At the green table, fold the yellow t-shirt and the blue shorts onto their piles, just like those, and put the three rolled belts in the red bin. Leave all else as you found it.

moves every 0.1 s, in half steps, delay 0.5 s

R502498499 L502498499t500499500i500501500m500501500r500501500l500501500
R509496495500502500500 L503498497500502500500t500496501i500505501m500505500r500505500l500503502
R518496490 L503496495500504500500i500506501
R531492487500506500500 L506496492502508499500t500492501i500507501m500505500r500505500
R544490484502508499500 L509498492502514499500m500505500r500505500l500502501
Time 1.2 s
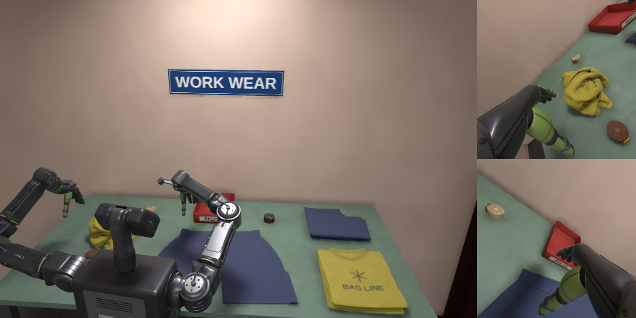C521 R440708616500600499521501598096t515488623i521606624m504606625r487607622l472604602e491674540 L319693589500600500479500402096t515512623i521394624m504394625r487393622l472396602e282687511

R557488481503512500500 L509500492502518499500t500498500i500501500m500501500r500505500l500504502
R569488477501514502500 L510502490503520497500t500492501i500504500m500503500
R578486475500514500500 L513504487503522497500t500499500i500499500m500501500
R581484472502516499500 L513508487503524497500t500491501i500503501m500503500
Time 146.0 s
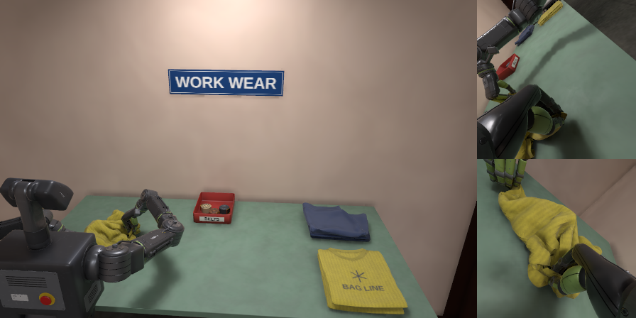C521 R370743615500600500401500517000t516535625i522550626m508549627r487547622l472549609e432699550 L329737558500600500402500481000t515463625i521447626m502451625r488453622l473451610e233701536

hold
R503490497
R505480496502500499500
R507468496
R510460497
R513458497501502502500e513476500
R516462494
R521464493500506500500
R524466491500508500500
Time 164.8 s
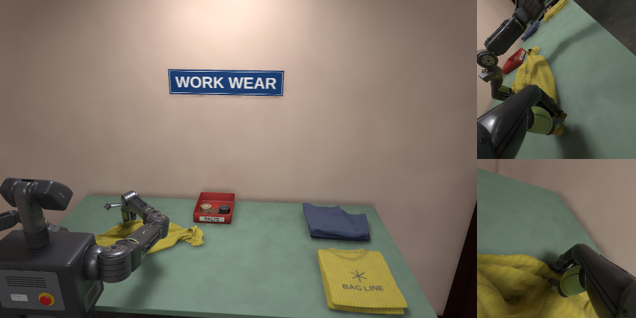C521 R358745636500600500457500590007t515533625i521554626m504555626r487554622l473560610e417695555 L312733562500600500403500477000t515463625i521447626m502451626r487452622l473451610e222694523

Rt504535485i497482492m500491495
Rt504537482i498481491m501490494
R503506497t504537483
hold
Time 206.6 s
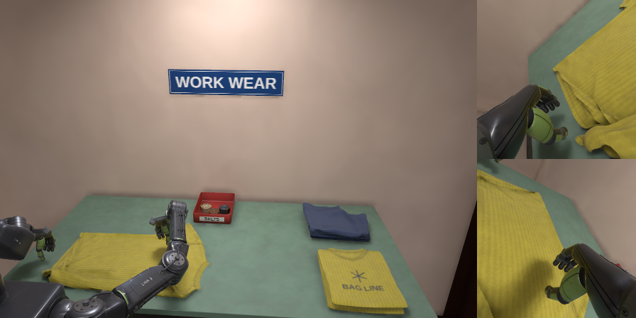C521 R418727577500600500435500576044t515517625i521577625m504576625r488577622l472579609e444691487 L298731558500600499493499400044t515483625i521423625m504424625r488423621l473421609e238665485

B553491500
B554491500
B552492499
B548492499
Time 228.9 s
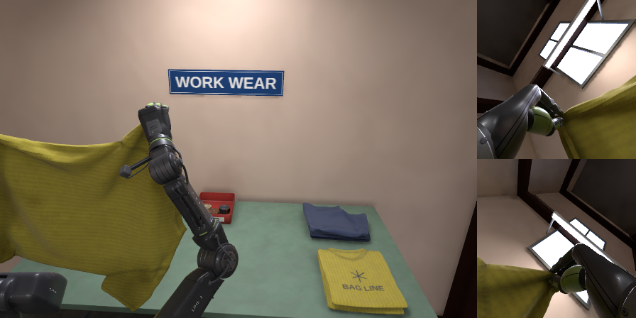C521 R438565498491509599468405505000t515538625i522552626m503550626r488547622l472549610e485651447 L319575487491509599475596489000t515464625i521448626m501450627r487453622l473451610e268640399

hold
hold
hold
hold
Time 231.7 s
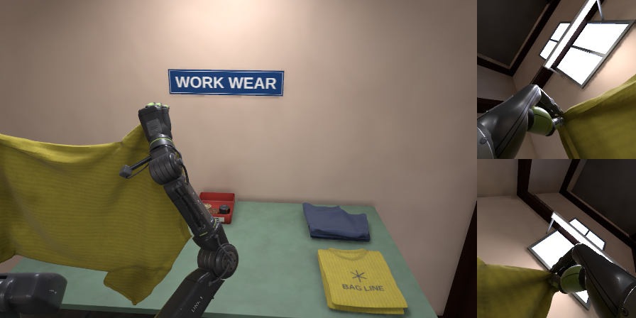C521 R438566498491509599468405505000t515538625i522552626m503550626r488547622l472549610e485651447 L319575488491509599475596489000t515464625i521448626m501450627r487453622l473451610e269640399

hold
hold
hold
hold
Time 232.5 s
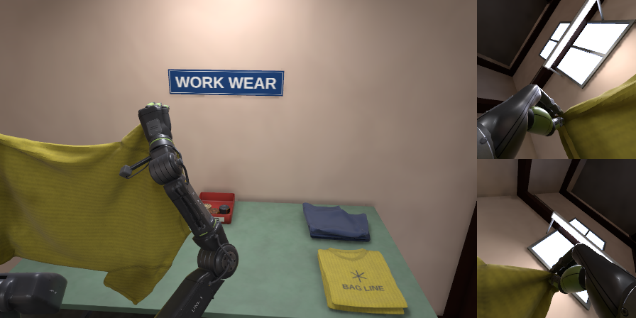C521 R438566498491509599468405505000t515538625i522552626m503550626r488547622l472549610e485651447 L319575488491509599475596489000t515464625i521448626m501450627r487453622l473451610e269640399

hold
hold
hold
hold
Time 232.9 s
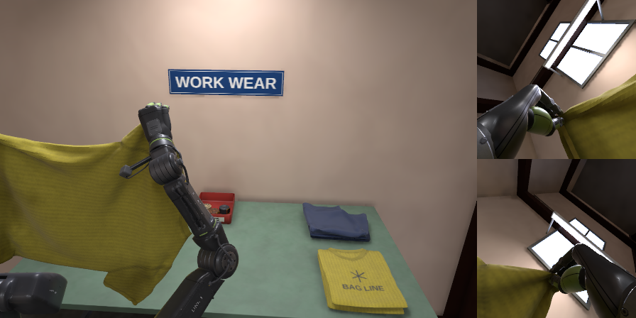C521 R438566498491509599468405505000t515538625i522552626m503550626r488547622l472549610e485651447 L319575488491509599475596489000t515464625i521448626m501450627r487453622l473451610e269640399

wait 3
R500498503 L500498503
R499498511 L498500510
R499502521 L497502518499500498500
R499502527 L496502524
R497504534498500501500 L497504531500500497500
R496506539497500500500 L496508537500500497500
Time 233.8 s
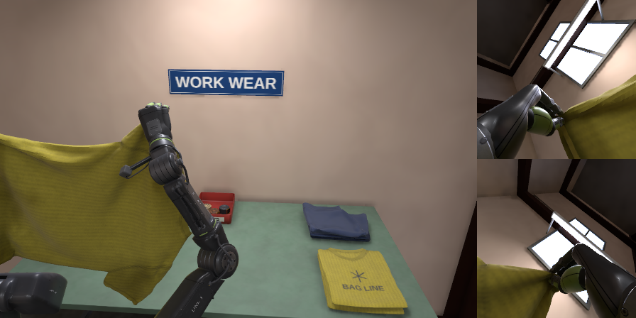C521 R438565498491509599468405505000t515538625i522552626m503550626r488547622l472549610e485651447 L319575488491509599475596489000t515464625i521448626m501450627r487453622l473451610e269640399

R496512545497500500500 L495512541500498497500
R495516548497500500500 L494516544497498497500
R495520548 L496522545497500497500
R496524545497500500500 L496524545499500496500e508508525
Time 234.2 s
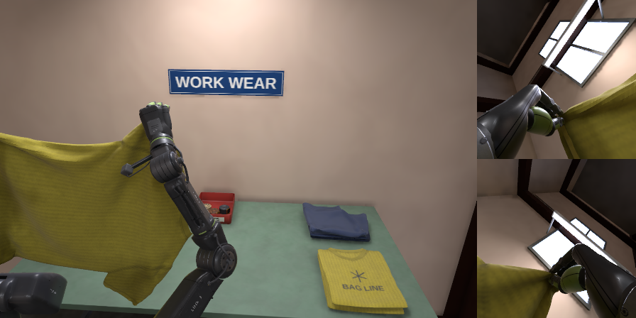C521 R438566504491509599468405506000t515538625i522552626m503550626r488547622l472549610e483652448 L318576493491510599476596488000t515464625i521448626m501450627r487453622l473451610e270640402

R496530545 L496528545499500496500e507508521
R497530544497500500500 L497530544497500497500e506512523
R497534544 L496534545497498497500e507516528
R497536544497500500500 L496534545497498497500
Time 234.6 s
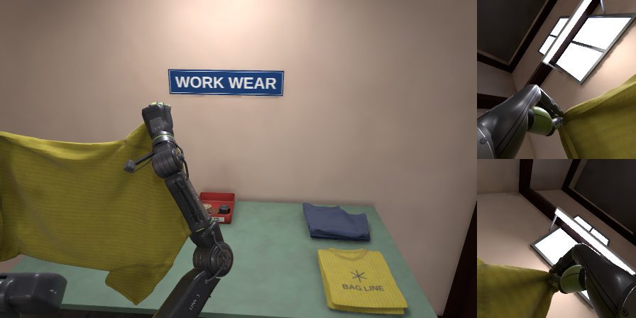C521 R436570514491512599468406508000t515538625i522552626m503550626r488547622l472549610e480654451 L317580502490512599478597486000t515464625i521448626m501450627r487453622l473451610e271642408

R496538545497500500500 L496536545497500497500
R496536542497500500500 L497536544497500497500
R496536542497500500500 L496536542497500497500
R496536542497500500500 L496534542499500496500
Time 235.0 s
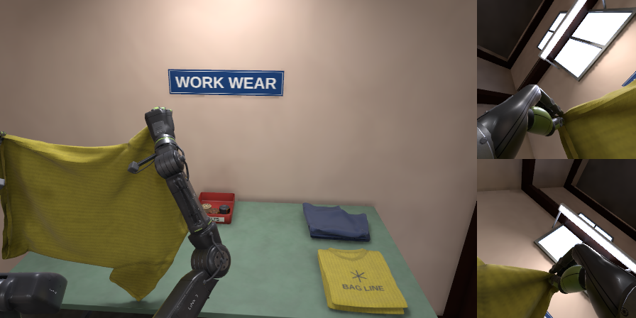C521 R435577524491514599468406510000t515538625i522552626m503550626r488547622l472549610e479658453 L316587513491514599481597484000t515464625i521448626m501450627r487453622l473451610e272644413

R496534542496500501500 L496534542497500497500
R496534542496500501500 L496532542496498495500
R497532541496500501500 L496532542496498495500
R497534541496500498500 L497534541496500498500e515510524
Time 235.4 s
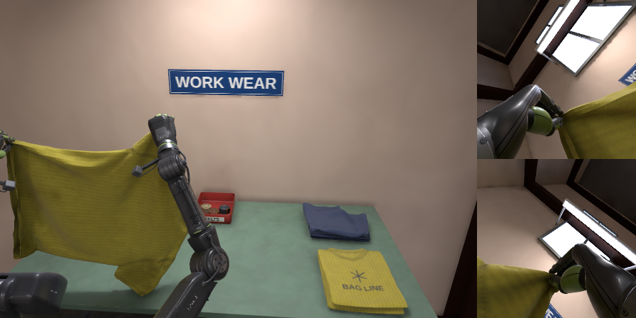C521 R434585534491516598468406513000t515538625i522552626m503550626r488547622l472549610e477663455 L315596523490517598483597482000t515464625i521448626m501450627r487453622l473451610e274648419

R496534542496500498500 L496534542496500498500
R496534542496500501500 L495532541496498495500
R495536541496500501500 L497534541496498495500
R496536542494500499500 L497534541497500497500
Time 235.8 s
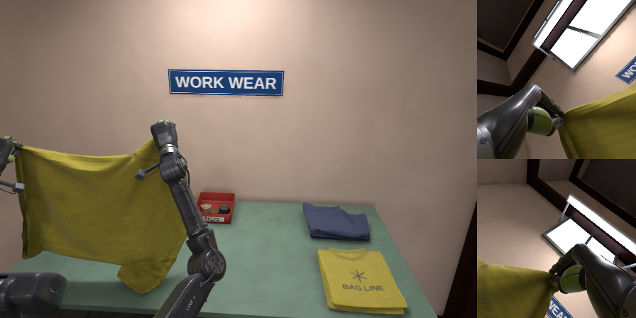C521 R433594544491519598468407516000t515538625i522552626m503550626r488547622l472549610e475666457 L314604533490519598486597479000t515464625i521448626m501450627r487453622l473451610e277653425

R497536541 L497536541497500497500
R496534539497500500500 L495536541495498497500
R496538539494500499500 L496536539495498497500
R498534538 L496534539497500497500
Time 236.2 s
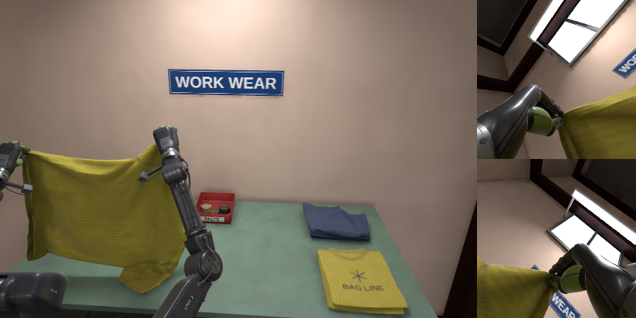C521 R433602554491523597468407519000t515538625i522552626m503550626r488547622l472549610e472668459 L313612543490523597489596476000t515464625i521448626m501450627r487453622l473451610e280655430

R497532534497500500500 L496532537497500497500
R496530529497500500500 L497530531497498497500
R498524525497502500500 L498524523497498497500e520506518
R498520520497500500500 L498520520
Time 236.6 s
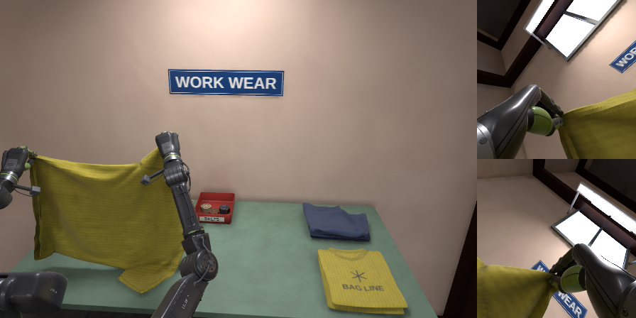C521 R432611564491527596467408522000t515538625i522552626m503550626r488547622l472549610e469669460 L312621552490527596491596472000t515464625i521448626m501450627r487453622l473451610e284659435

R497514513497500500500 L499510514
R501510507 L499510508499500498500
R498504501 L500502503
hold
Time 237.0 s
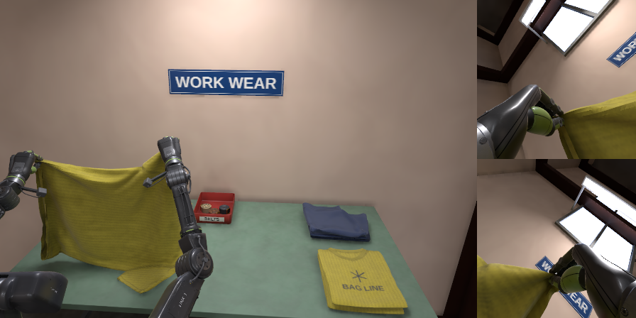C521 R431618572491529595467409525000t515538625i522552626m503550626r488547622l472549610e465668461 L311629560491529595493595470000t515464625i521448626m501450627r487453622l473451610e288663440

hold
hold
hold
hold
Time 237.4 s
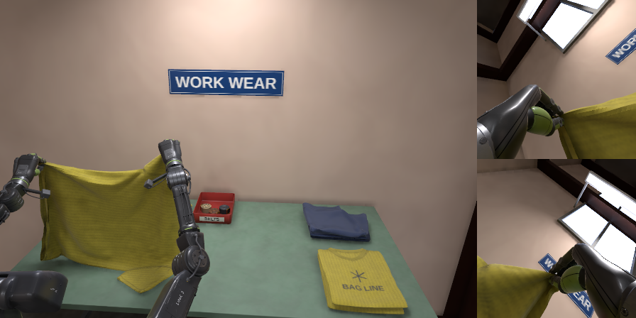C521 R431622575491531595467409526000t515538625i522552626m503550626r488547622l472549610e463667462 L311632564491531595495595469000t515464625i521448626m501450627r487453622l473451610e290664441

R499500496 L501496494
R498500494
hold
hold
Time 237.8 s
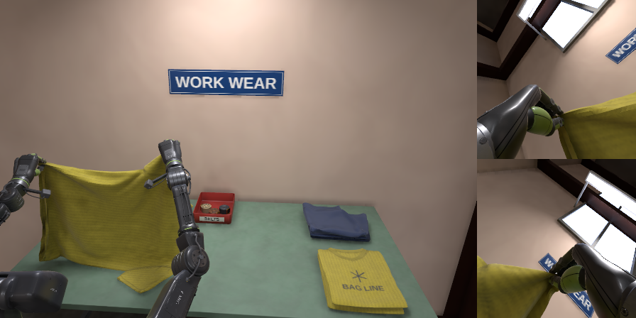C521 R431622575491531595467409526000t515538625i522552626m503550626r488547622l472549610e463667462 L311632564491531595495595469000t515464625i521448626m501450627r487453622l473451610e291664441

hold
hold
hold
hold
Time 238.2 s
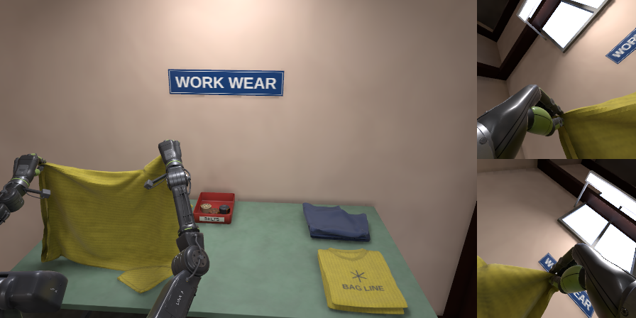C521 R430622575491531595467409526000t515538625i522552626m503550626r488547622l472549610e463668462 L311632563491531595495595469000t515464625i521448626m501450627r487453622l473451610e290664441

hold
hold
hold
hold
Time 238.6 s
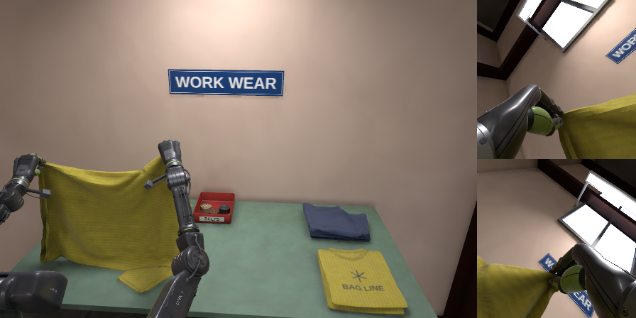C521 R430622575491531595467409526000t515538625i522552626m503550626r488547622l472549610e463668462 L311632563491531595495595469000t515464625i521448626m501450627r487453622l473451610e290664441

hold
hold
hold
hold
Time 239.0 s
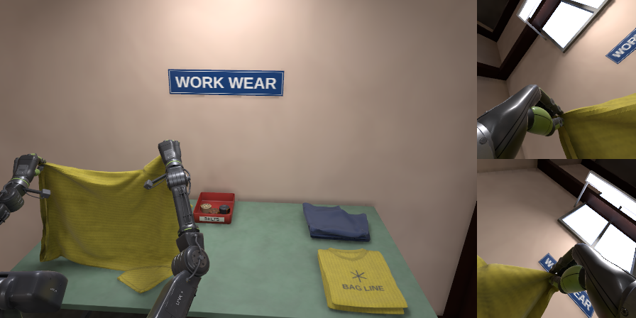C521 R430622575491531595467409526000t515538625i522552626m503550626r488547622l472549610e463668462 L311632563491531595495595469000t515464625i521448626m501450627r487453622l473451610e290664441

R499498493 L501498494 B501500500
R500498490 L501498492 B502500500
R501498489 L500498490 B503500500
R502498490 L500498490 B504500500
R501498489 L501498489 B505500500
R501498486 L501498486 B506500500
R502498483 L500498484 B506500500
R502498480e513508497 L502496483 B507500500
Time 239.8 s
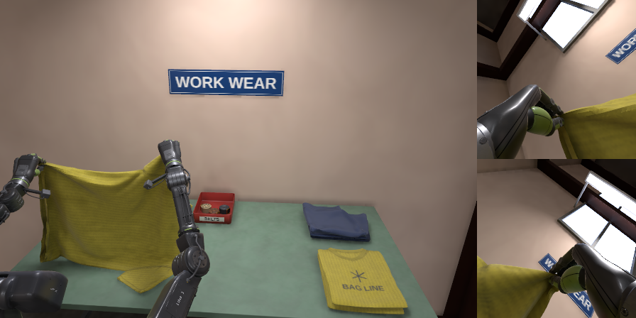C521 R430622575491531595467409526000t515538625i522552626m503550626r488547622l472549610e464669462 L311632563491531595495595469000t515464625i521448626m501450627r487453622l473451610e289664441

R501498479e513508497 L502496480 B508500500
R502498477e512510498 L503496479 B509499500
R501500479e513510497 L502498480 B509499500
R502498477e513508497 L502498477 B510500500
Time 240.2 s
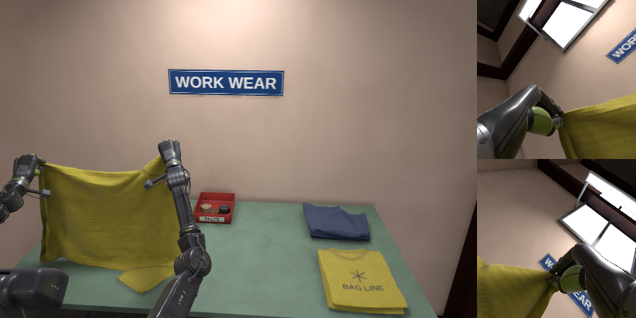C521 R430622575491531595467409526000t515538625i522552626m503550626r488547622l472549610e465671465 L311632563491531595495595469000t515464625i521448626m501450627r487453622l473451610e287664442

R502496475e510514497 L502498475 B511500500
R501496473 L500498474 B512500501
R501498473 L501498473 B513500501
R503500472 L503498472 B513500500
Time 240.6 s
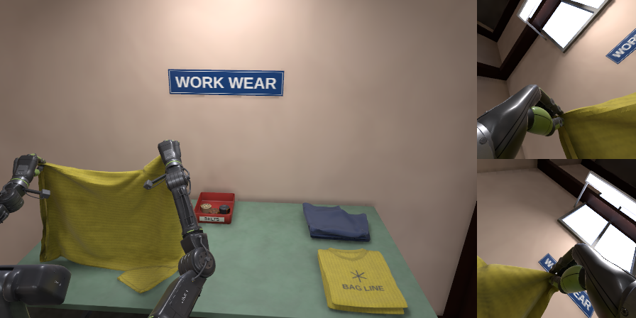C521 R430622575491531595467409526000t515538625i522552626m503550626r488547622l472549610e469673467 L311632563491530595495595469000t515464625i521448626m501450627r487453622l473451610e284664444

R503498469 L503498472498500501500 B513499500
R505496468 L503496469 B514499500
R505498468 L505496468 B515500500
R505498468 L505498468 B515500500
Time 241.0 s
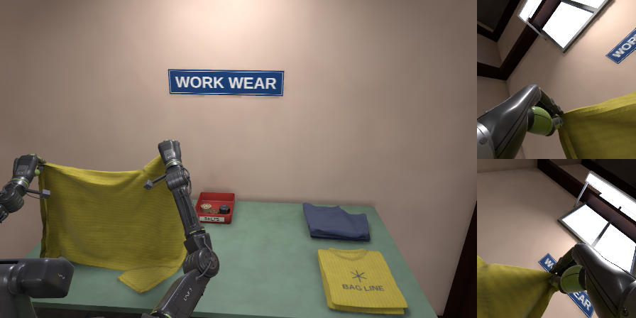C521 R430622575491530595467409526000t515538625i522552626m503550626r488547622l472549610e471676472 L310632563490530595495595469000t515464625i521448626m501450627r487453622l473451610e280665445

R502498467 L500500469e485496481 B516500500
R500498466 L500498466 B516499500
R503498466 L504496463 B516499500
R505496465 L505498465 B517500501
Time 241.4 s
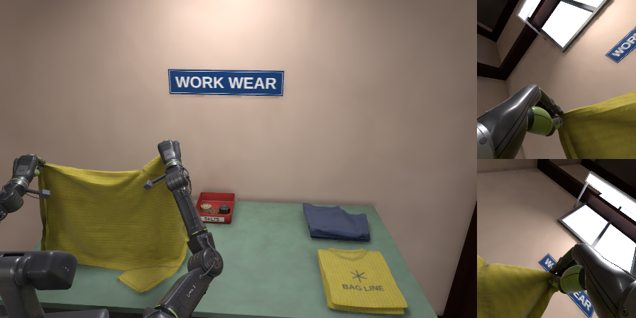C521 R430622575491531595467409526000t515538625i522552626m503550626r488547622l472549610e474679476 L311632563490531595494595469000t515464625i521448626m501450627r487453622l473451610e276665448

R505496462 L504496463 B517500501
R502500465 L500500466 B517500500
R502498462 L504500463 B517499500
R505496462 L505498462 B518499500
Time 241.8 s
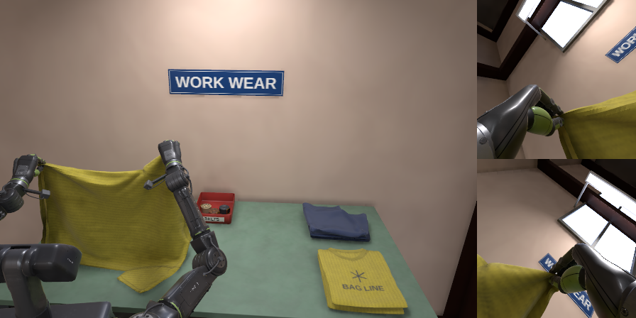C521 R430622575491531595467409526000t515538625i522552626m503550626r488547622l472549610e477682481 L310632563490531595494595468000t515464625i521448626m501450627r487453622l473451610e271664450

R504500463 L504496463 B518500500
R504500463e518500488 L505496465e487494477 B518500500
R501498463 L502498465 B517500500
R502496462 L502498462 B517499501
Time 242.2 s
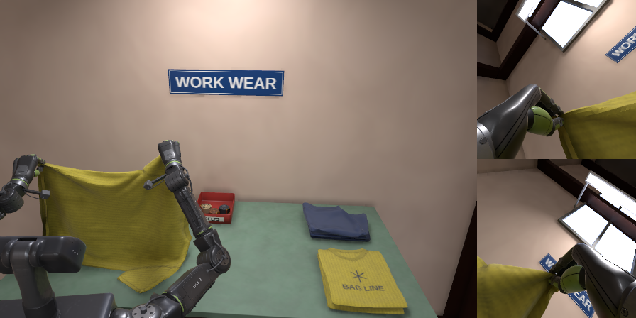C521 R430622575491531595467409526000t515538625i522552626m503550626r488547622l472549610e480684487 L310632563490531595494595469000t515464625i521448626m501450627r487453622l473451610e267665453

R505498462 L502498462 B517499500
R505498465 L504498463 B518500500
R505498465 L505500465 B517500500
R500498466 L503498466 B517500501
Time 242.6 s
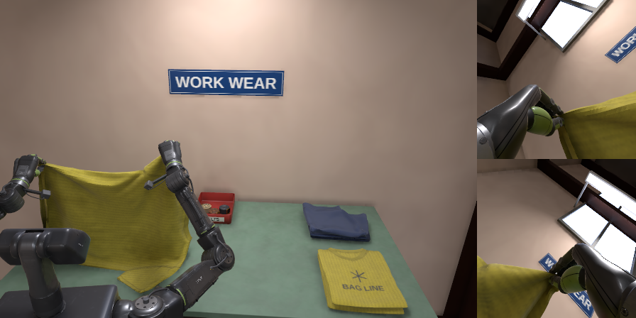C521 R430622575491531595467409526000t515538625i522552626m503550626r488547622l472549610e483685492 L310632564490531595494595469000t515464625i521448626m501450627r487453622l473451610e264665456

R502498465 L502498465 B517499501
R505496465 L503496466500502500500 B517499500
R505498465 L503498469 B516500500
R505498468 L505498468 B515500500
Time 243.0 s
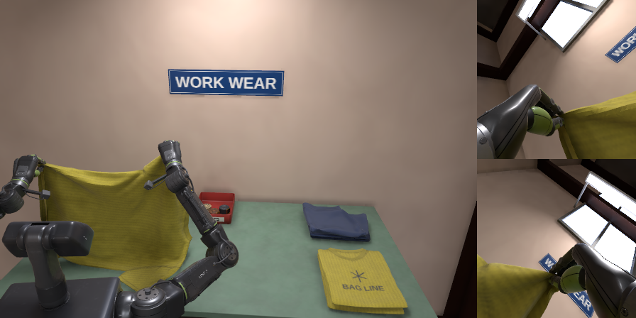C521 R430622575491530595467409526000t515538625i522552626m503550626r488547622l472549610e486686497 L310631563490531595494595469000t515464625i521448626m501450627r487453622l473451610e261665460

R500498469 L502500467 B515500500
R502498467 L502498467e493498482 B515500500
R504498471 L503498472e493496482 B514500500
R503498472 L503498472e494496484 B513499500
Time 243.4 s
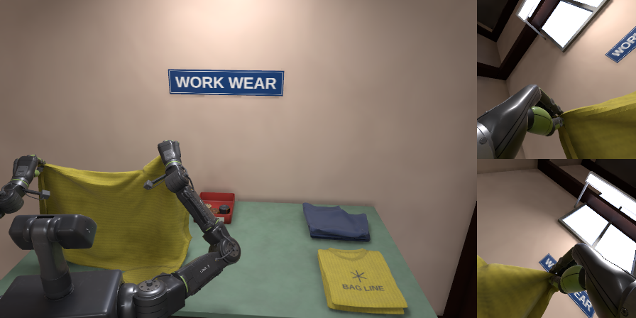C521 R430622575491531595467409526000t515538625i522552626m503550626r488547622l472549610e488686502 L310632564491531595494595469000t515464625i521448626m501450627r487453622l473451610e258666463

R503498472 L503498472 B513499500
R504498473 L503498472 B512500500
R504498476 L502498475 B512500500
R500496474 L501496476 B511500501
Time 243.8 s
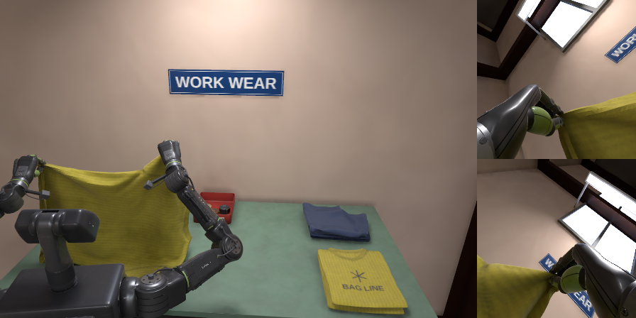C521 R430622575491531595467409526000t515538625i522552626m503550626r488547622l472549610e490686507 L310632564491531595494595469000t515464625i521448626m501450627r487453622l473451610e256666465

R501498476 L502498477 B510500501
R503498479 L502498480 B509500500
R503498479 L503498479 B509499500
R503498482 L503498482 B508499500
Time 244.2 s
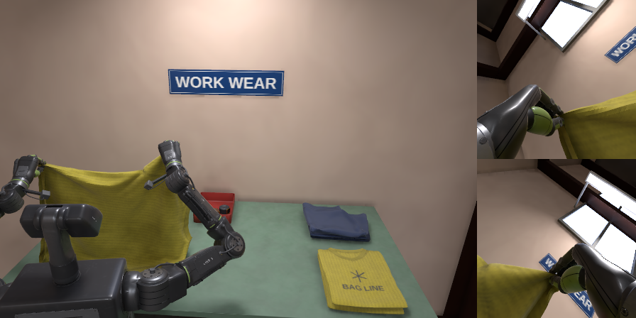C521 R430622576490531595467409526000t515538625i522552626m503550626r488547622l472549610e491686510 L310632564491531595494595469000t515464625i521448626m501450627r487453622l473451610e254666467

R503498485 L503498485 B507500500
R501498486 L501498486 B506500500
R499496486 L499498486 B506500500
R500498487 L500496487 B505500500
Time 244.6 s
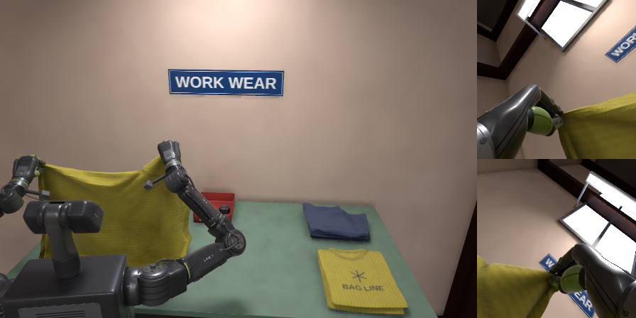C521 R430622576490531595467409526000t515538625i522552626m503550626r488547622l472549610e492686513 L310632564491531595494595469000t515464625i521448626m501450627r487453622l473451610e253666468

R502498490 L502496490 B504500500
R502498493 L502498493
B502500500
R501496494 L501496494
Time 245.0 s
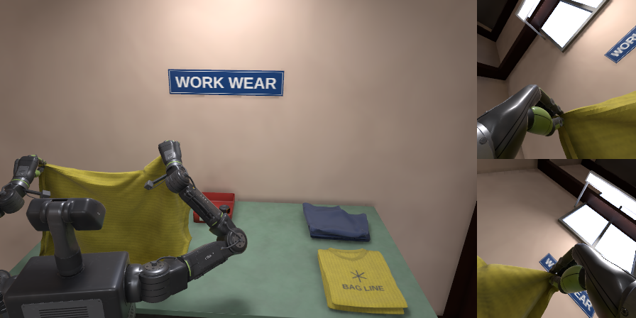C521 R430622576490531595467409526000t515538625i522552626m503550626r488547622l472549610e493685515 L310632564491531595494595469000t515464625i521448626m501450627r487453622l473451610e253667470

hold
hold
hold
hold
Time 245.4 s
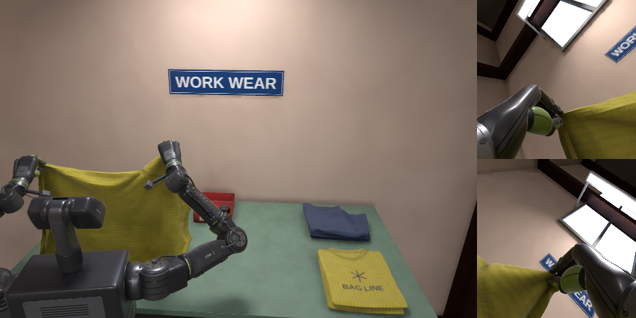C521 R430622576490531595467409526000t515538625i522552626m503550626r488547622l472549610e493685516 L310632564491531595494595469000t515464625i521448626m501450627r487453622l473451610e252667471

hold
hold
hold
hold
hold
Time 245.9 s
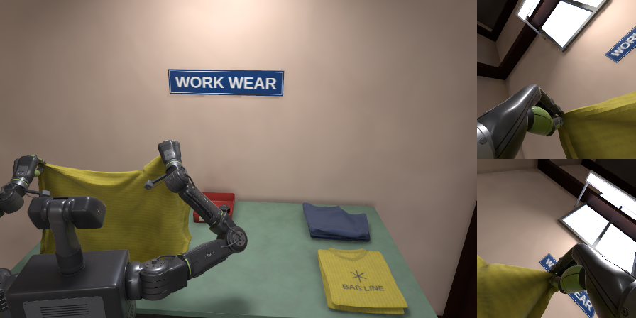C521 R430622576490531595467409526000t515538625i522552626m503550626r488547622l472549610e493685516 L310632564491531595494595469000t515464625i521448626m501450627r487453622l473451610e252667471

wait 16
R500502503 L500502503
R500506510497500500500 L499506511497500500500
R500512518494500499500 L498512520494500499500
R498516525494500499500 L499518527494500499500
R497524534493500501500 L498524535494500499500
R498528538492500499500 L497528541492500499500
R497530541490500498500 L497530544489500499500
R497530541490500498500 L496530542489500499500
